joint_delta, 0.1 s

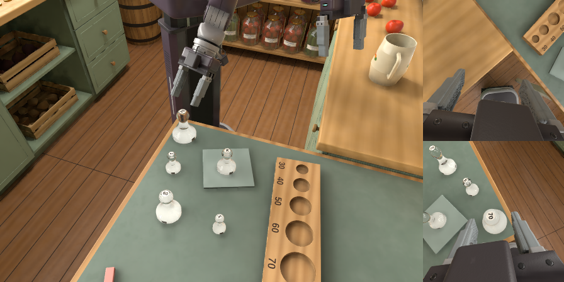R joints -21 19 72 107 71 -43 27, 254 -270 127, 21 -61 -76, -94 -33 1, 59. L joints -15 15 30 116 0 -6 -1, 438 89 246, 41 -11 -91, -26 -97 0, 94. Torso joints 810. Camera 844 -586 657, -57 39 -73, 56 83 0

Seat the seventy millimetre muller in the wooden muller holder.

R516515504481490497498500 L500500500500500500500500
